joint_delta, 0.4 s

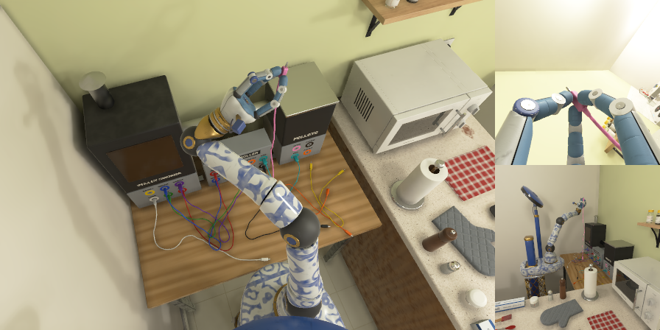R joints 15 19 55 69 32 -112 61, 460 -38 845, 2 -83 56, 2 -56 -83, 10, tips 0 -16 147, 12 2 146, -11 3 146. Torso joints 587. Base. Camera 9 180 1335, 47 -15 -87, -32 -95 -1

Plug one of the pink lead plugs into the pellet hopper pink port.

R500500500500500500500490t500501500i484499492m516498492 B500500500
